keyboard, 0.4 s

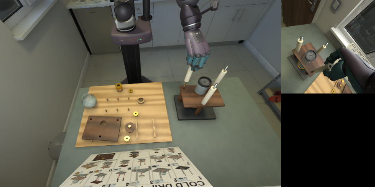R 198 365 395, -2 100 2, 38 3 -92, 15, tips 15 30 125, 21 60 126, 5 60 126, -10 40 66, -22 39 60. Base. Camera 662, -4 82 58, 100 5 0

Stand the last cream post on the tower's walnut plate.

> f38 x15 thumb 1 7 0
